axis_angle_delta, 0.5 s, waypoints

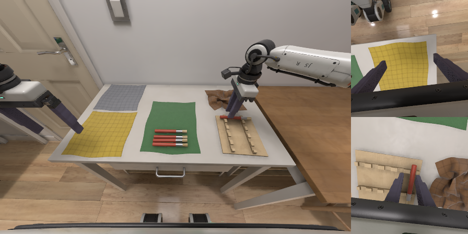R 530 -253 868, 0 0 -100, 100 -7 0, 32. L 380 394 942, 0 0 -100, 0 100 0, 128. Base. Head 0 48. Camera 149 0 1260, 67 0 -74, 0 -100 0

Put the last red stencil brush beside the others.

right position: 0.6 -4.2 -2.2; rotation: -0.92 -0.05 -0.38 0.4
left position: 0.0 0.0 0.0
base: 0.0 0.0 0.0
